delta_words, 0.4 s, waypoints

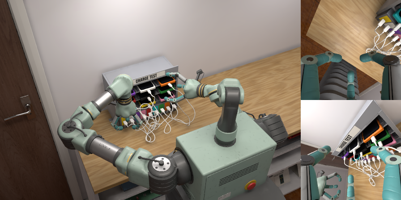R 66 978 1211, -78 28 56, 22 96 -16, 110, tips 0 -63 147, 54 31 147, -55 31 147. L -138 1066 1047, 0 100 0, -6 0 100, 48, tips 0 32 133, 27 -16 133, -28 -16 133. Base. Camera 1253, -2 66 75, 100 3 0

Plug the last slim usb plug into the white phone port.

R left 2 up 17 near 1 tipaway 0 open 1t500501499i500500500m500500500 L right 1 tipaway 0 open 1t500500500i500501500m500500500 B500500500
